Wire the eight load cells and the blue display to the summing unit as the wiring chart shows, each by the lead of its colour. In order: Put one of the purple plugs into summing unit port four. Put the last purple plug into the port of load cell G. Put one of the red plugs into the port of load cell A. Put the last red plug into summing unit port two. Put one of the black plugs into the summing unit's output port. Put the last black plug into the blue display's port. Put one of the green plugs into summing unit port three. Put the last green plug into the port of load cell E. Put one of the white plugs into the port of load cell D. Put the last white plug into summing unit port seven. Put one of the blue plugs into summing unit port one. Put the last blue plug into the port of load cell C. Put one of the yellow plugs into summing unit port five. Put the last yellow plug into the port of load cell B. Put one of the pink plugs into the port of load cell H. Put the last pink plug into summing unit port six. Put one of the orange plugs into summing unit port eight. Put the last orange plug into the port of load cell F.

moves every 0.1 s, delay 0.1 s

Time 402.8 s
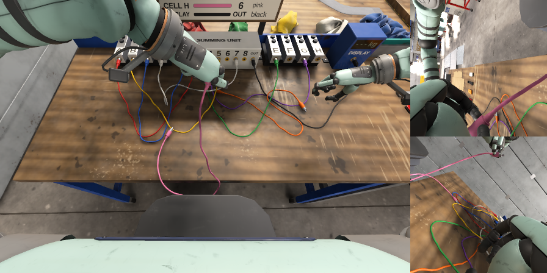C563 R579597329471595504406470514014t514521591i514558592m505536562e631549257 L501563314523584549409500542002t515472590i515452592m505463553e400539300 E500557

L484443509515488495500
L482443507514490496500
L481443506514491496500
L479443505513492497500
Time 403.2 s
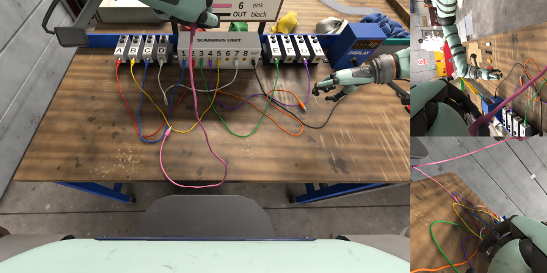C563 R579597329471595504406470514014t514521591i514558592m505536562e631549257 L494538320518569570403500525002t515472590i515452592m505463553e394525294 E500557

L477444504512494498500
L476444503512495498500
L476444503511495498500
L476444502511495499500
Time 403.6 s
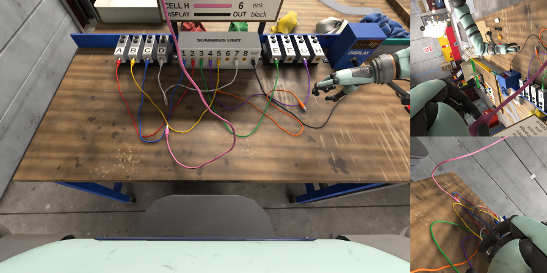C563 R579597329471595504406470514014t514521591i514558592m505536562e631549257 L485513322513554583401500515002t515472590i515452592m505463553e390515286 E500557

L476445502512495499500
L476445502512495499500
L477444502511495499500
L478443502511495499500
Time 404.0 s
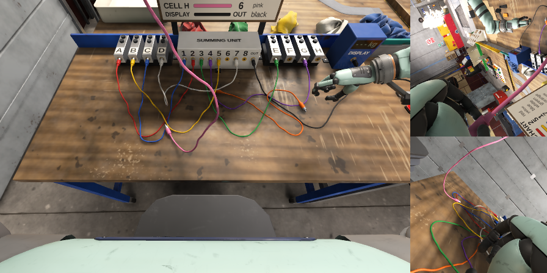C563 R579597329471596504406470514014t514521591i514558592m505536562e631549257 L475488324507539592400500508002t515472590i515452592m505463553e389509280 E500557

L480445502511495499500
L484450501510496500500
L489455500508498500500
L493460500507498499500
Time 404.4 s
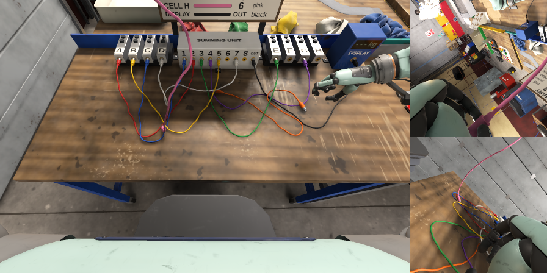C563 R579597329471596504406470514014t514521591i514558592m505536562e631549257 L466464326502525597400500502002t515472590i515452592m505463553e392502278 E500557

L495462499506498499500
L497463499506499500500
L498464499505500500500
L499467498505500500500
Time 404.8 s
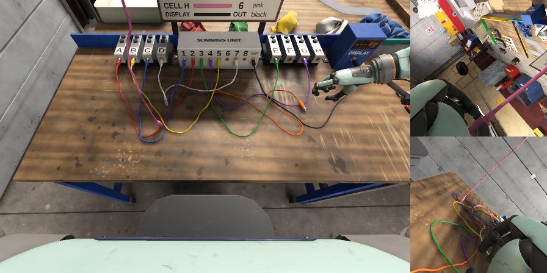C563 R579597329471596504406470514014t514521591i514558592m505536562e631549257 L464447326500517599400500500002t515472590i515452592m505463553e399496279 E500557

L499473498
L499484498
Lt501482489i504519485
hold
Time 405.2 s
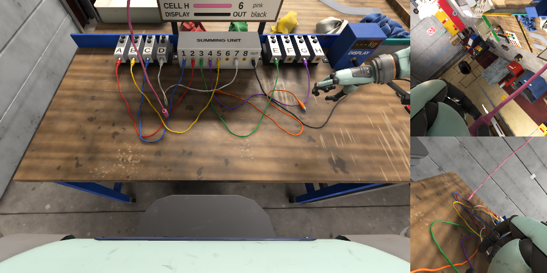C563 R579597329471596504406470514014t514521591i514558592m505536562e631549257 L464436326500514599400500500002t515472590i515452592m505463553e405490279 E500557

hold
L499499499501500500500
hold
hold
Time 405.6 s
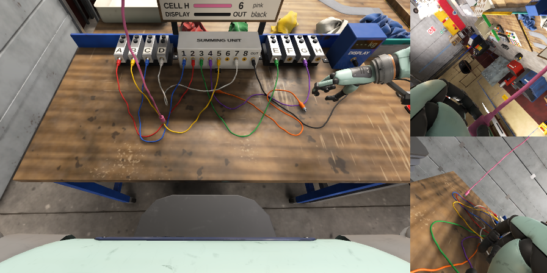C563 R579597329471596504406470514014t514521591i514558592m505536562e631549257 L464436326500513599400500500002t515472590i516452592m505463553e405490279 E500557

hold
hold
hold
hold
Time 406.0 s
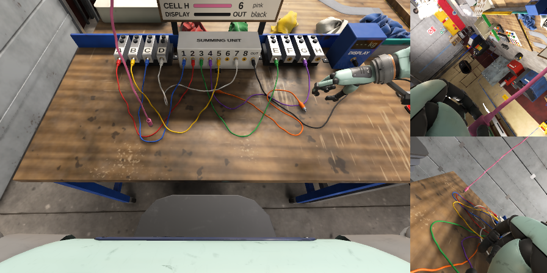C563 R579597329471596504406470514014t514521591i514558592m505536562e631549257 L464436326500512599400500500002t515472590i516452592m505463553e405490279 E500557

hold
hold
hold
hold
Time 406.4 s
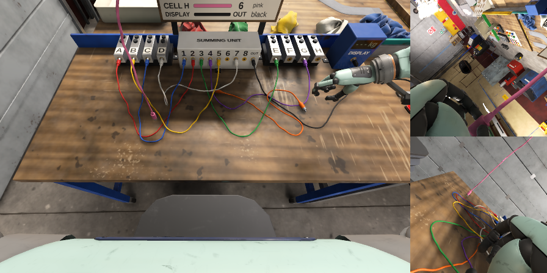C563 R579597329471596504406470514014t514521591i514558592m505536562e631549257 L464436326500512599400500500002t515472590i516452592m505463553e405490279 E500557

hold
hold
hold
hold
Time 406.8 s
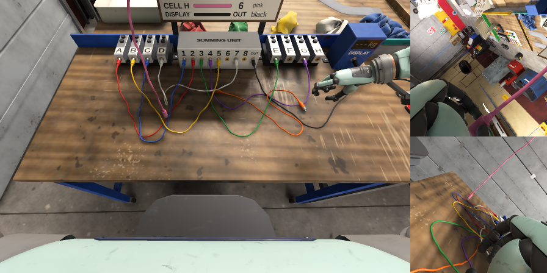C563 R579597329471596504406470514014t514521591i514558592m505536562e631549257 L464436326500512599400500500002t515472590i516452592m505463553e405490279 E500557

hold
hold
hold
hold
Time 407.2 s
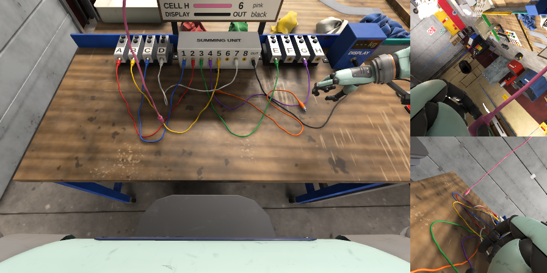C563 R579597329471596504406470514014t514521591i514558592m505536562e631549257 L464436326500512599400500500002t515472590i516452592m505463553e405490279 E500557

hold
hold
hold
hold
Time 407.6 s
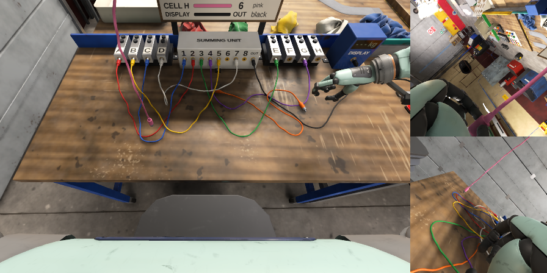C563 R579597329471596504406470514014t514521591i514558592m505536562e631549257 L464436326500512599400500500002t515472590i516452592m505463553e405490279 E500557

hold
hold
hold
hold
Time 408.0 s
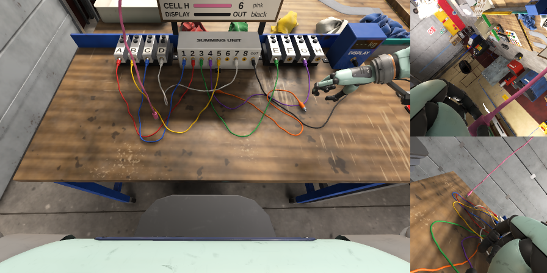C563 R579597329471596504406470514014t514521591i514558592m505536562e631549257 L464436326500512599400500500002t515472590i516452592m505463553e405490279 E500557

hold
hold
hold
hold
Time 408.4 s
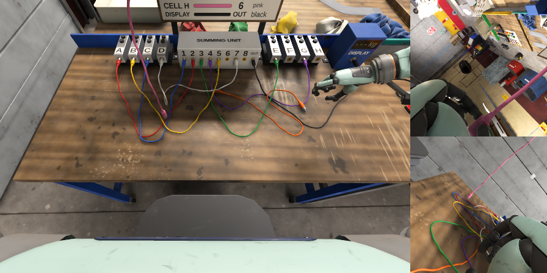C563 R579597329471596504406470514014t514521591i514558592m505536562e631549257 L464436326500512599400500500002t515472590i516452592m505463553e405490279 E500557

hold
hold
hold
hold
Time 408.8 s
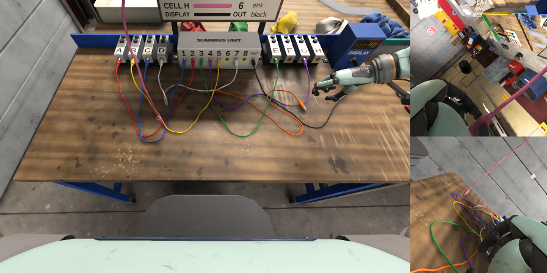C563 R579597329471596504406470514014t514521591i514558592m505536562e631549257 L464436326500512599400500500002t515472590i516452592m505463553e405490279 E500557

hold
hold
hold
hold
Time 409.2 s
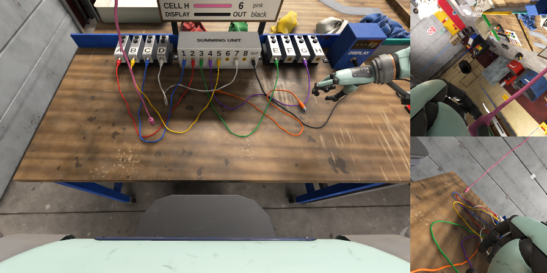C563 R579597329471596504406470514014t514521591i514558592m505536562e631549257 L464436326500512599400500500002t515472590i516452592m505463553e405490279 E500557

hold
hold
hold
hold
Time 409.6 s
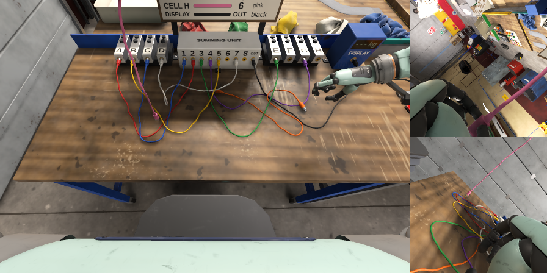C563 R579597329471596504406470514014t514521591i514558592m505536562e631549257 L464436326500512599400500500002t515472590i516452592m505463553e405490279 E500557

hold
B501497497
B505490487
B510481473
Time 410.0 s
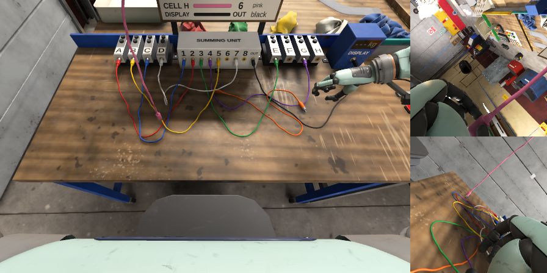C563 R579597329471596504406471514014t514521591i514558592m505536562e631549257 L464436326500512599400500500002t515472590i516452592m505463553e406490279 E500557

B514471460
B518462448
B521455438
B523450432
